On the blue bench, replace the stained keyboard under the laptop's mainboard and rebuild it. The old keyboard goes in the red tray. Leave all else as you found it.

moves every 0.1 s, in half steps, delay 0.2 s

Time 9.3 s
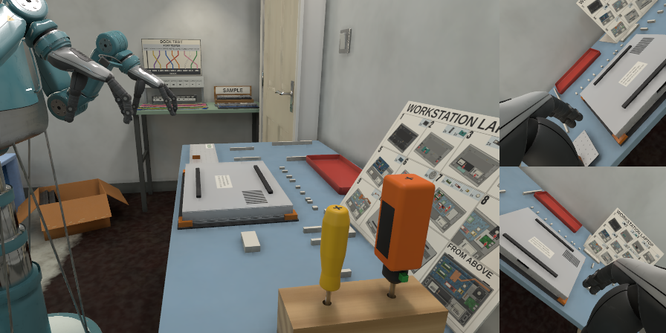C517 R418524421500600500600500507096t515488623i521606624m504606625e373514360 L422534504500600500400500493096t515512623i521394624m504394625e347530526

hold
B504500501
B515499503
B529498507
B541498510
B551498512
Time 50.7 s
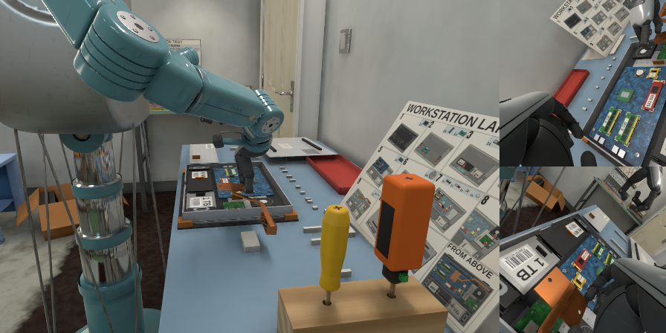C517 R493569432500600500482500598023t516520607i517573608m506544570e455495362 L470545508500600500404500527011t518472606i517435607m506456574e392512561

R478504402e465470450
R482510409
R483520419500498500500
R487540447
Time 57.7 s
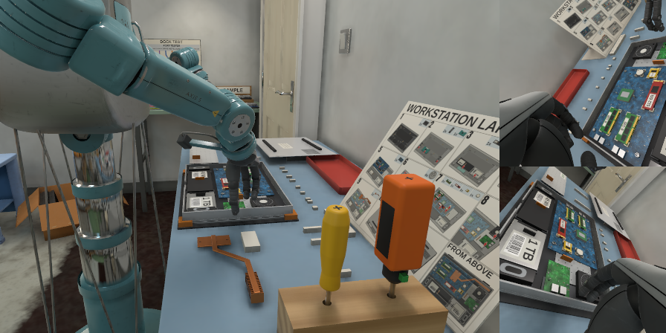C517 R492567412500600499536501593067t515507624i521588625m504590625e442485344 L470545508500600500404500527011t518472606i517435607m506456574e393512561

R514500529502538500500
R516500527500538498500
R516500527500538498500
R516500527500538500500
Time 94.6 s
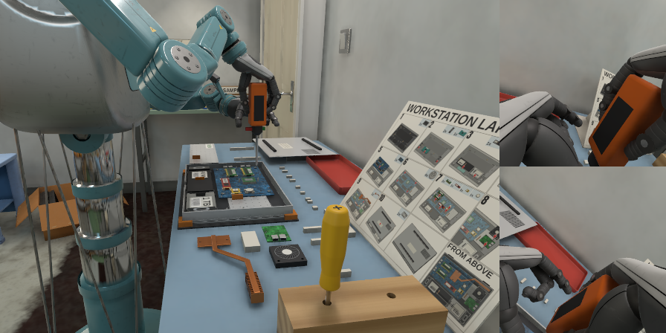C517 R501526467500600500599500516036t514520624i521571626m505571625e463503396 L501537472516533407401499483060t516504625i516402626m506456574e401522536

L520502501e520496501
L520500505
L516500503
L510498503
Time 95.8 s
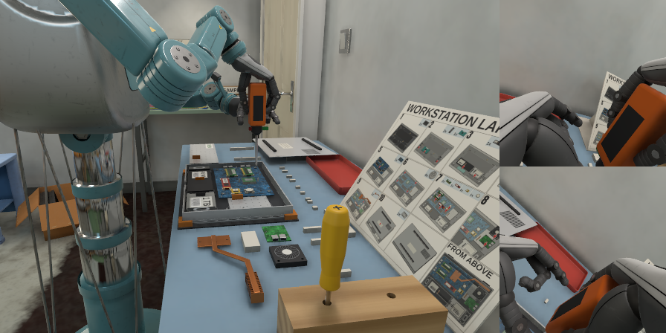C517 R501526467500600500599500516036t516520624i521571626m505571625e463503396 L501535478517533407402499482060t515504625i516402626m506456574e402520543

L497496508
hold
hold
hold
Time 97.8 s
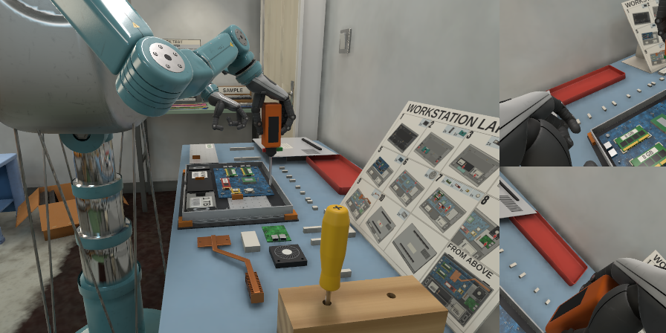C517 R509537455501600500597499524036t516520624i521571626m505571625e459503382 L479552518505592461401501489027t516482607i516424608m506456574e386510564

L467528550538504506500
L469526546536502506500
L476522536528502504500
L482516527520502501500
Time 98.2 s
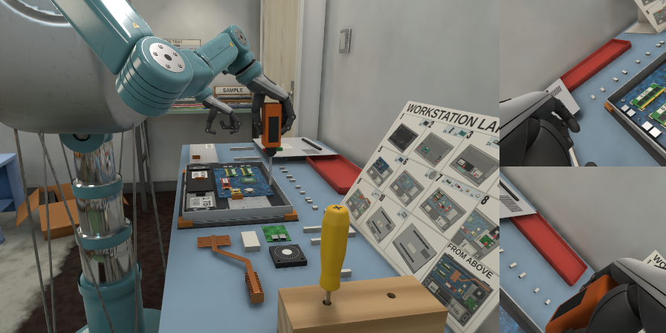C517 R509537455501600500597499524036t516520624i521571626m505571625e459503382 L472558529502599486400500491028t516483607i516423607m506456574e382508567

L491508517512502501500
L495504508506500500500
L498502502
hold
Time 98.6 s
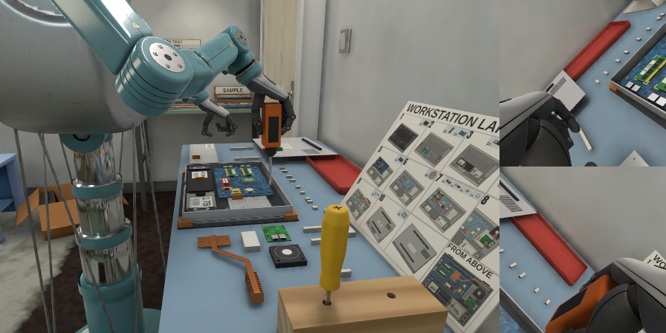C517 R509537455501600500597499524036t516520624i521571626m505571625e459503382 L469561535500600499400500493028t516483607i516423607m506456574e380507567

Rt501529492
hold
hold
R498504500
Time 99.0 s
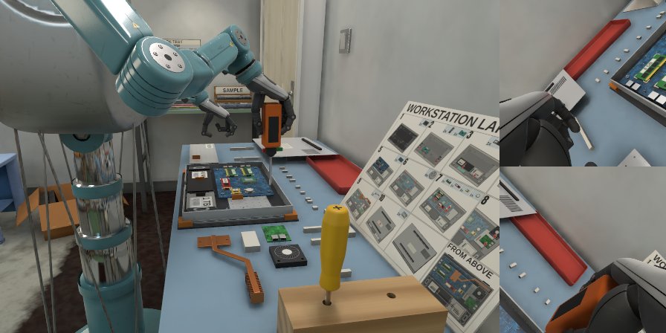C517 R509537455501600500597499524036t515520624i521571626m505571625e459503382 L469561535500600500400500492028t516483607i516423607m506456574e380507567

R498510500502498500500
R498512500
R498510500
R498512500
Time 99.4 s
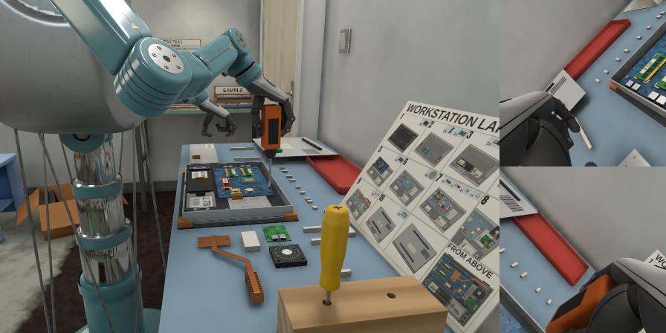C517 R509538455501600500597499525036t515520624i521571626m505571625e458503381 L469561535500600500400500492028t516483607i516423607m506456574e380507567

R498514500
hold
R498514498
hold
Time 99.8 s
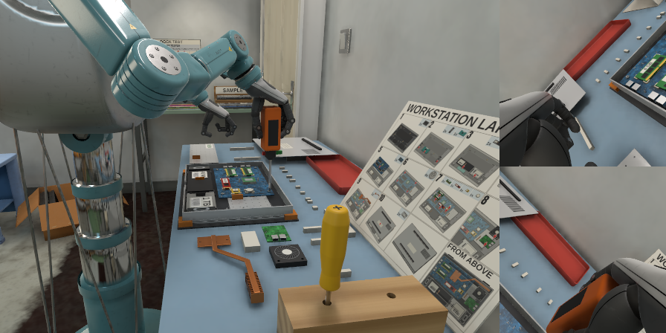C517 R509539455502600501597498525036t515520624i521571625m505571625e458504381 L469561535500600500400500492028t516483607i516423607m506456574e380507567

R498514498
hold
hold
Rt504529492
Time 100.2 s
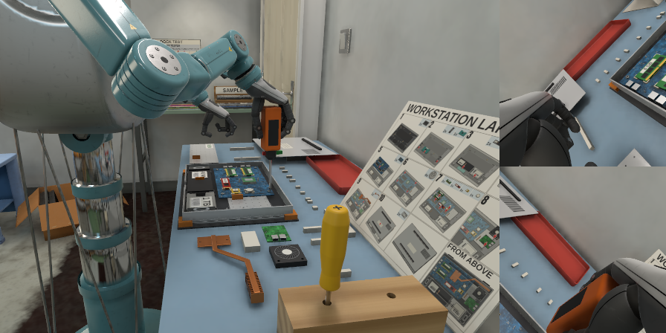C517 R509539455502600501597498525036t515520624i521571625m505571625e458504381 L469561535500600500400500492028t516483607i516423607m506456574e380507567

hold
hold
hold
hold
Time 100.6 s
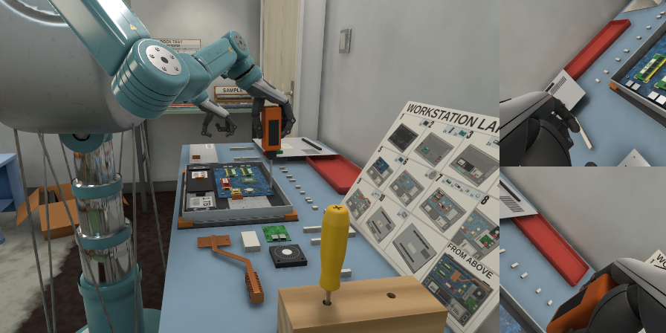C517 R509539455502600501597498525036t515520624i521571625m505571625e458504381 L469561535500600500400500492028t516483607i516423607m506456574e380507567

hold
hold
hold
hold
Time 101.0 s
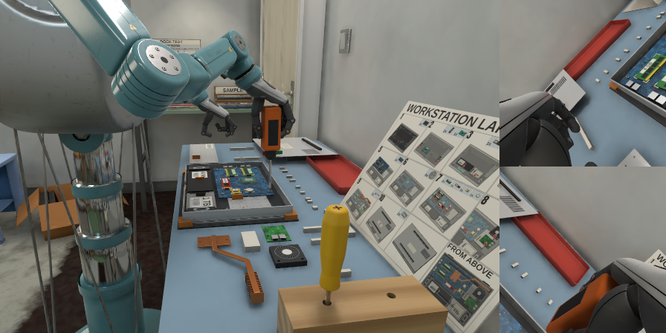C517 R509539455502600501597498525036t516520624i521571625m505571625e458504381 L469561535500600500400500492028t516483607i516423607m506456574e380507567

hold
hold
hold
hold
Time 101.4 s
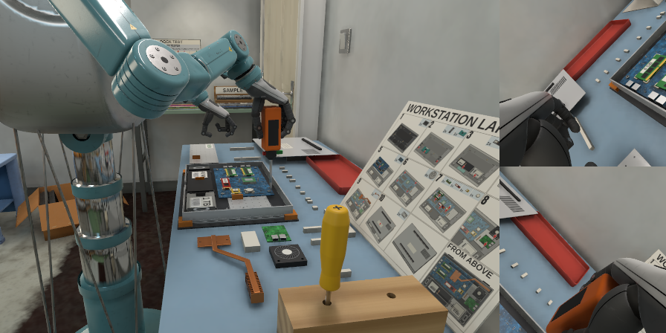C517 R509539455502600501597498525036t516520624i521571625m505571625e458504381 L469561535500600500400500492028t516483607i516423607m506456574e380507567

hold
hold
hold
R498508498
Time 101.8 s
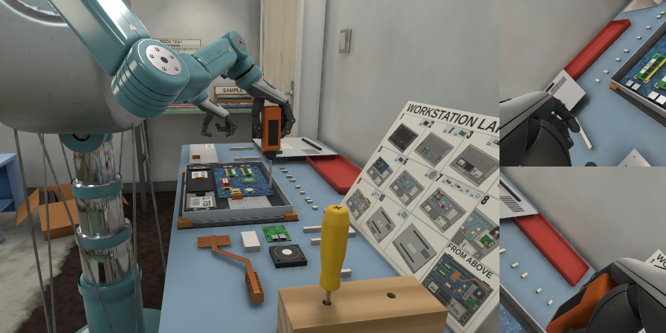C517 R509539455502600501597498525036t516520624i521571625m505571625e458504381 L469561535500600500400500492028t516483607i516423607m506456574e380507567

R498502498
R498500498
hold
R498498500
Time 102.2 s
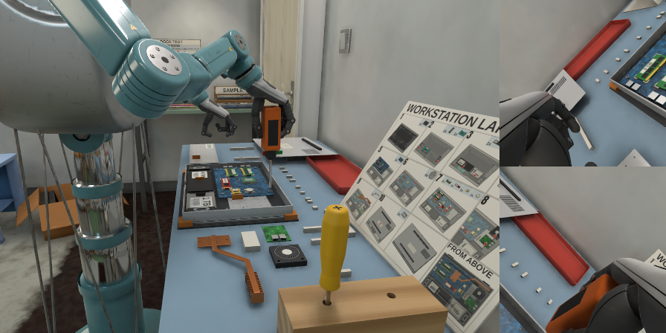C517 R509539455501600501597499525036t516520624i521571625m505571625e458504381 L469561535500600500400500492028t516483607i516423607m506456574e380507567

R498496500
R500492500
R500490500
R500488500
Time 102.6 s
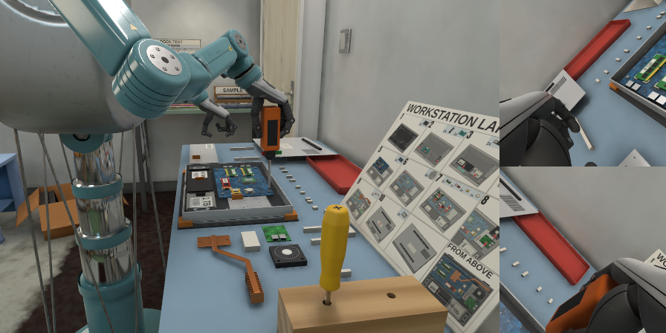C517 R509539455501600500597499525036t516520624i521571625m505571625e458504381 L469561535500600500400500492028t516483607i516423607m506456574e380507567

R500486500
Rt501529491m500490497
hold
hold
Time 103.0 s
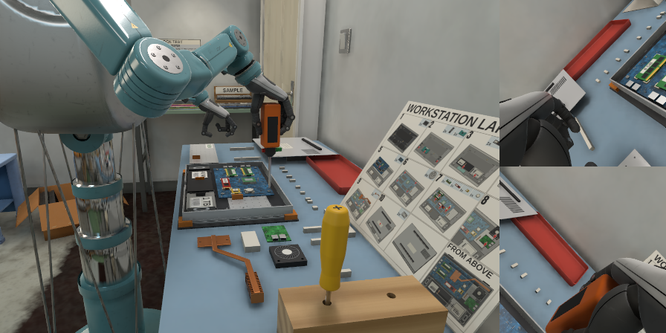C517 R509537455501600500597499525036t516520624i521571625m505571625e458503381 L469561535500600500400500492028t516483607i516423607m506456574e380507567

R500502500
R502508500502502502500
R500512500e500500496
R500512500
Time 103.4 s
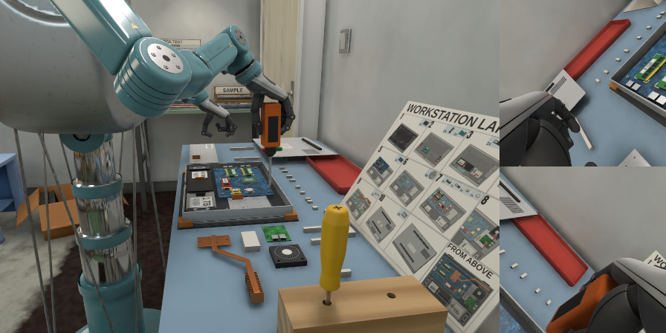C517 R509537455501600500597499525036t515520624i521571625m504571625e458503381 L469561535500600500400500492028t516483607i516423607m506456574e380507567

R500514500
R500514500
R498514498500500500500
hold
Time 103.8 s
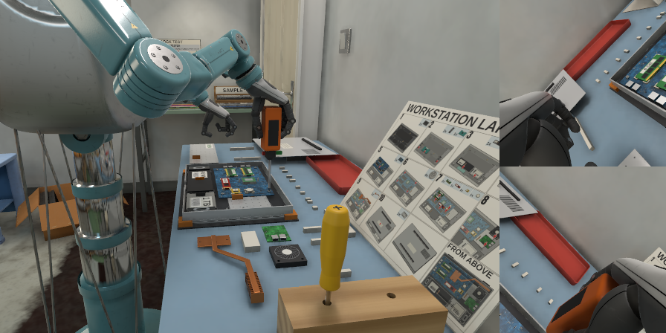C517 R509539455500600501597499524036t515520624i521571625m504571625e458503381 L469561535500600500400500492028t516483607i516423607m506456574e380507567

hold
hold
hold
hold
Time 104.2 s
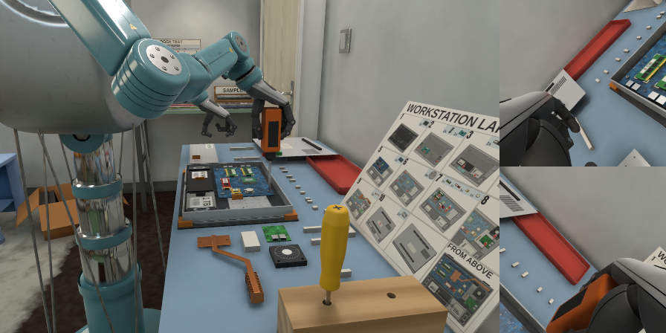C517 R509540455501600502597499524036t515520624i521571625m504571625e458503381 L469561535500600500400500492028t516483607i516423607m506456574e380507567

hold
hold
hold
hold
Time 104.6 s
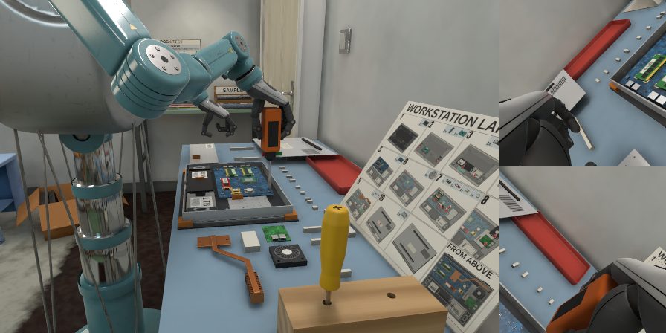C517 R509540455501600502597499524036t515520624i521571625m504571625e458503381 L469561535500600500400500492028t516483607i516423607m506456574e380507567

hold
hold
hold
hold
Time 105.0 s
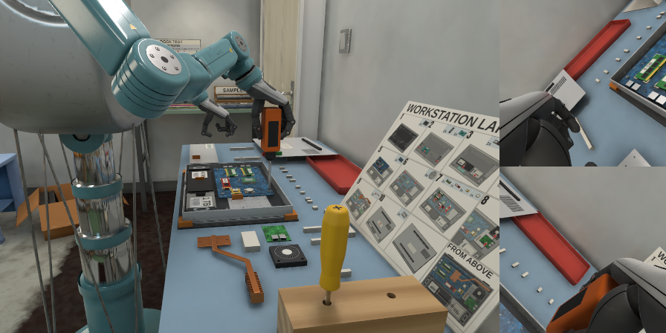C517 R509540455501600502597499524036t515520624i521571625m504571625e458503381 L469561535500600500400500492028t516483607i516423607m506456574e380507567

hold
hold
hold
Rt503529492
